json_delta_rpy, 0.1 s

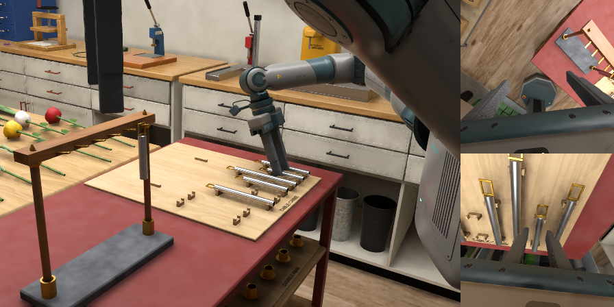R 367 -519 40, -35 17 -92, -43 -90 0, 38. L 620 205 418, 0 0 -100, 42 -91 0, 128. Base. Camera 431 755 550, 6 -94 -35, -100 -8 5

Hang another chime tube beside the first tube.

{"right": {"position": {"x": -0.6, "y": 0.2, "z": -2.1}}}
